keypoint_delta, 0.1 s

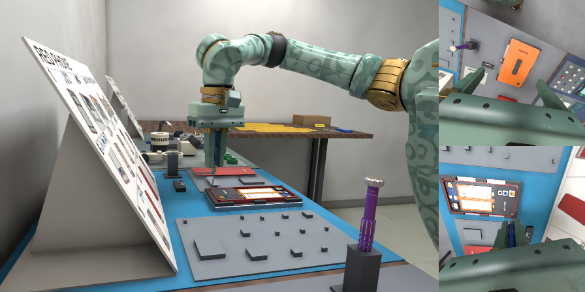R -4 145 627, 0 100 0, -84 0 -55, 13. L 231 -13 150, 0 100 0, 40 0 -91, 110. Base. Camera 221, 1 18 98, 100 -5 0

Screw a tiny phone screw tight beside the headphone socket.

R499501499483499500517499502 L500500500500500500500500500 B500500500
